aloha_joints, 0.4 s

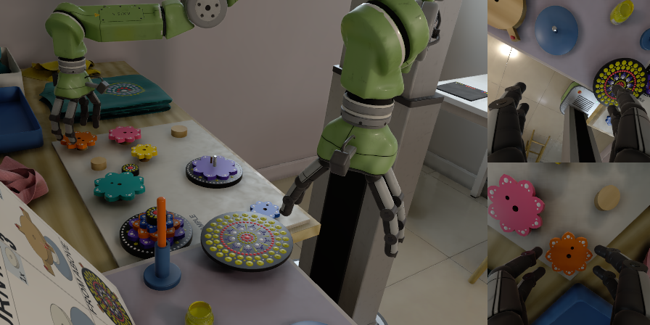R joints 12 26 10 51 147 105 91, 574 -302 841, 0 0 -100, 72 70 0, 80, tips 18 -48 147, 18 48 147, -18 48 147, -18 -48 147. L joints 37 -35 84 56 131 132 -145, 369 413 985, 0 0 -100, 51 -86 0, 126, tips 18 74 147, 18 -74 147, -18 -74 147, -18 74 147. Torso joints 828. Base. Camera 764 781 1338, -47 -75 -47, -87 49 8
[0.645, -0.610, 1.463, 0.980, 2.295, 2.311, -2.533, 1.00, 0.018, 0.074, 0.147, 0.018, -0.074, 0.147, -0.018, -0.074, 0.147, -0.018, 0.074, 0.147, 0.212, 0.452, 0.174, 0.885, 2.570, 1.827, 1.586, 0.63, 0.018, -0.048, 0.147, 0.018, 0.048, 0.147, -0.018, 0.048, 0.147, -0.018, -0.048, 0.147, 0.828, 0.000, 0.000, 0.000]

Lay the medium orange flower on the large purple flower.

[0.645, -0.610, 1.463, 0.980, 2.295, 2.311, -2.533, 1.00, 0.018, 0.074, 0.147, 0.018, -0.074, 0.147, -0.018, -0.074, 0.147, -0.018, 0.074, 0.147, 0.210, 0.493, 0.120, 0.830, 2.612, 1.731, 1.636, 0.55, 0.018, -0.043, 0.147, 0.018, 0.042, 0.147, -0.018, 0.041, 0.147, -0.018, -0.041, 0.147, 0.828, 0.000, 0.000, 0.000]
